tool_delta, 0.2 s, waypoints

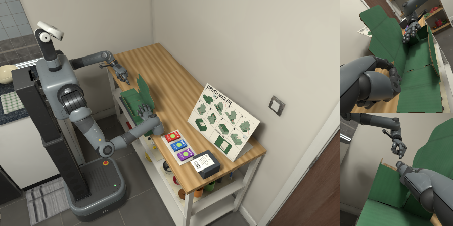R -184 1249 1173, -37 81 45, -21 -54 81, 27, tips 58 103 74, 33 141 99, 6 153 102, -22 143 97. L -347 1160 1484, 20 97 -14, -80 25 55, 0, tips 37 -78 95, 30 -112 120, 6 -40 66, -13 -37 61. Base. Camera 2113, 0 71 70, 100 0 0

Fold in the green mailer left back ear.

R501489515501500501503t507497501i500502497m500500501r500498502 L499499501500500500500t499501500i500502501m500500498r500500498 B500500500
